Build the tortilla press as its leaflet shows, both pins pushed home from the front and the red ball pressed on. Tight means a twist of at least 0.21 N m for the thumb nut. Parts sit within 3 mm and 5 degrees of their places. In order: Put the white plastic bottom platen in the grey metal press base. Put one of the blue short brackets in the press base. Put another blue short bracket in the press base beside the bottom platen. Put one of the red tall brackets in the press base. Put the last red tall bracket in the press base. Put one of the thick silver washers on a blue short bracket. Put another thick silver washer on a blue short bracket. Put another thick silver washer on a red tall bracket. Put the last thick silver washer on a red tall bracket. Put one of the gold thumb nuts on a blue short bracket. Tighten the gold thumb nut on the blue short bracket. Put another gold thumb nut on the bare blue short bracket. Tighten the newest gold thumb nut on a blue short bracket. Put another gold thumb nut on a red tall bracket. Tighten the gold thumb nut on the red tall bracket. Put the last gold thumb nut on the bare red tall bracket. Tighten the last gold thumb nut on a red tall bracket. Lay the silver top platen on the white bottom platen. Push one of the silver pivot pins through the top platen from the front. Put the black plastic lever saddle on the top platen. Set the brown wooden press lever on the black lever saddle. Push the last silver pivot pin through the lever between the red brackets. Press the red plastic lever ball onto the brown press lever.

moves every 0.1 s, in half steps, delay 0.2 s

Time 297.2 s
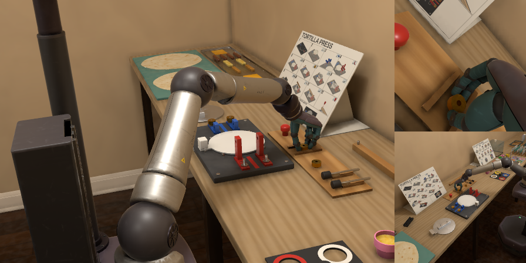C523 R573667601500600500586500552021t516529624i524564625m506565625r490540559l479540553e494589520

R484420484500490500500t499509498m500495498r500501499l500501499
R456420463500478500500t499510498i500496499m500494498r500501499l500501499
R428434442500468500500
R401458423500460500500r499501499
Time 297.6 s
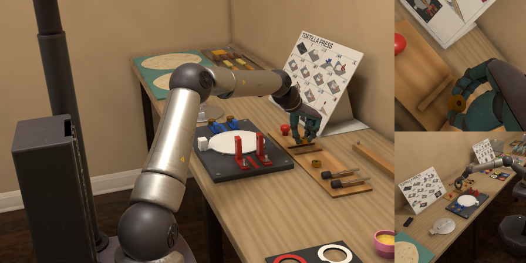C523 R571657600500600500584500555021t515529624i523564625m506565625r490541557l478541552e492582515

R392476416500456500500t500510497r499501499
R393490418498458501500
R404496424498462501500e474440409
R419506435498472501500
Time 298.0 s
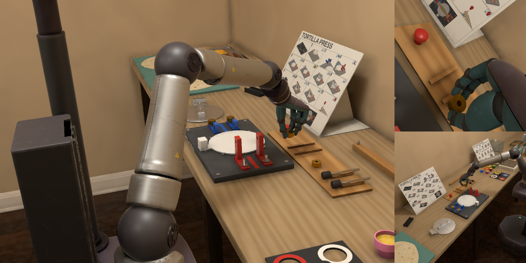C523 R558650589500600500571500570020t515529624i524564625m506565625r490542556l478542551e487569502

R439514450501478502500
R463524471
R482528485
R494522494
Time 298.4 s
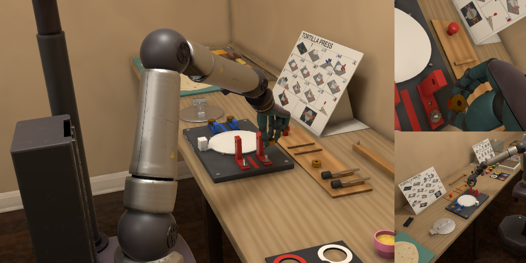C523 R543651578500600500557500582020t515529624i524564625m506565625r490543556l478542551e483560488

R498512497
hold
hold
hold
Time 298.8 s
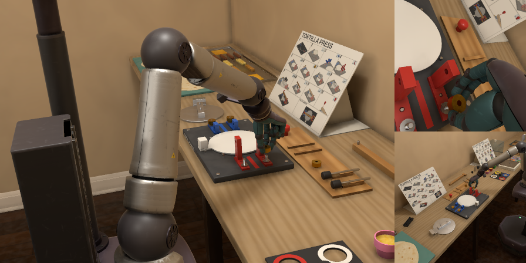C523 R541655576499600500555500584020t515529624i524564625m506565625r490543556l478542551e484560488

R499500498
R502504499
R502510499
R501512497
R498512497
R498512497
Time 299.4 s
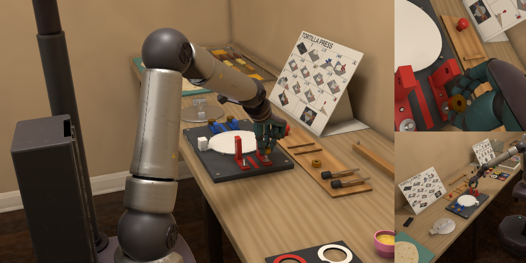C523 R541656576499600500555500584020t515529624i524564625m506565625r490543556l478542551e485561488

R499512498t501510498
R499512498
R499510498
R498512497
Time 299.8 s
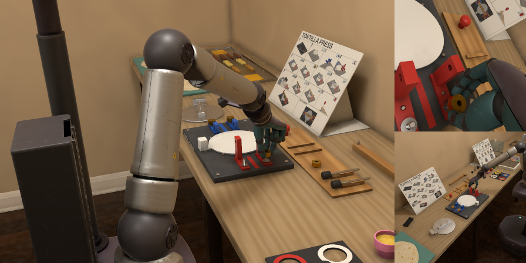C523 R541658576499600500555500584020t515529624i524564625m506565625r490543556l478542551e485561489

R498512497
R499512498
R499498498
hold
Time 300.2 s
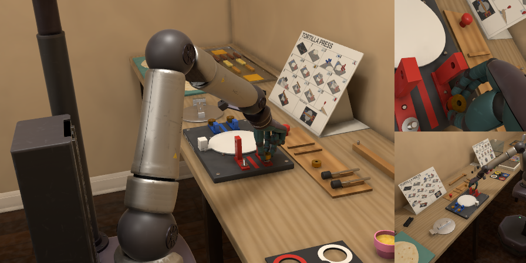C523 R541660576499600500555500584020t515529624i524564625m506564625r490543556l478542551e486561490

hold
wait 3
R499498498500504500500t501512497i499496499m500492497
R497498499500510500500t502519494i498492498m500489496
R497500499500532500500t502521493m499488495
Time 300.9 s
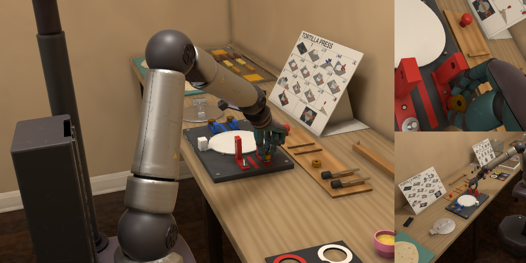C523 R541660576499600500555500584020t515529624i524563625m506564625r490543556l478542551e485561490

R498500497500556500500i499492498
R498500497497574499500
R499500498497592499500m500489496
R499498498499608498500t501519494
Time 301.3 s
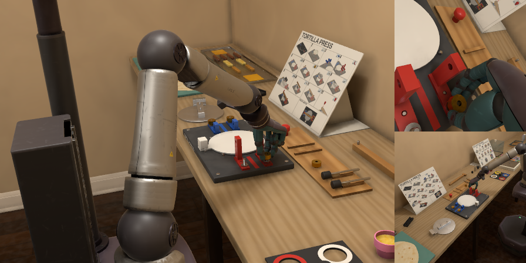C523 R541660576499600500567501574019t515529624i523563625m506564625r490543556l478542551e479562494

R499498498499620498500
R499498498499626498500
R499498498499626498500t502518495m500490496
R499498498499622498500t502514496i498494498m500492497
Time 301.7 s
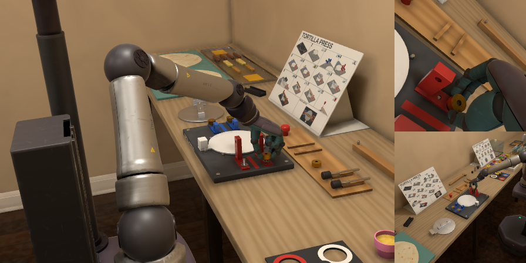C523 R541660576499600500597501524019t515530624i524563625m506564625r490543556l478542551e459573508

R498498497497592499500t501505499i499498499m500497499
R498496497t500499500i500501500m500501500
R498494497498486501500t500497500i500503500m500503500
R500496496500430500500t500495500i500504500m500504500
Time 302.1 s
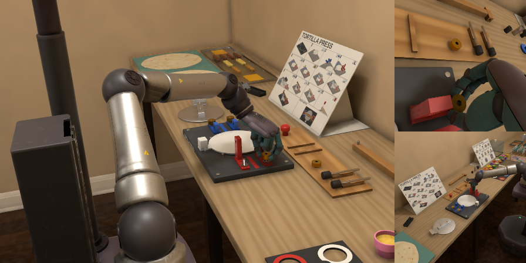C523 R541660576500600500590500456020t514529624i524564625m506564625r490543556l478542551e455590523

R498496497503392501500i500504500e484418431
R498498497503378501500r500499501l500499501
R499500498502376499500r501497503l500500503
R501500497502376499500m500501500r500498506l500499504
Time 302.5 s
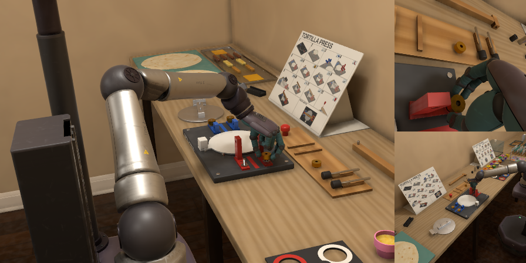C523 R541660576499600500598501480028t514525624i524568625m506569626r490543556l478542551e454584518

R499500498502386499500t501500500i500501500r500499504
R499496498502400499500r500500503l501498505
R497494499503412498500t501505500i499496500m501495500r500500505l501498505
R499494498503432498500t500505500
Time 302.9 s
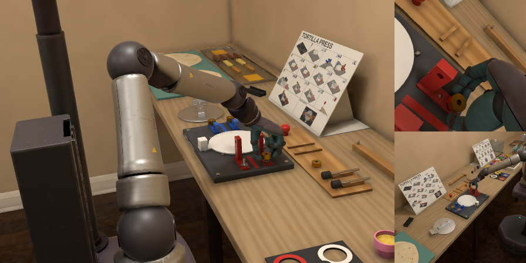C523 R541661576498600499587502549030t514524624i524569625m506570626r490540561l478541555e466567503

R499492498503454498500t500505500i500496500m500494500
Rt500501500m500499499
R499496498501500502500t501512496i499495498m499494497r500500499l500500499
R499498498501528502500t502524492i498489497m499489495r500500497l501500497
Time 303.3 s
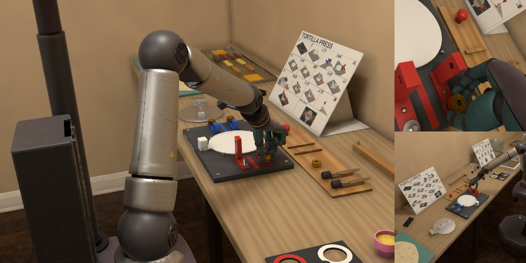C523 R541660576500600499558500581023t515528625i524566625m507566626r490540566l479539560e483562491

R499500498500554500500t503529489i498487496m499486494
R499498498500572500500t504532487i498485495m500485494r500500497l501501497
R499498498499590498500t504530487i498486495m500487494r500500497l501501497
R500496500499608498500t503528489m500487495
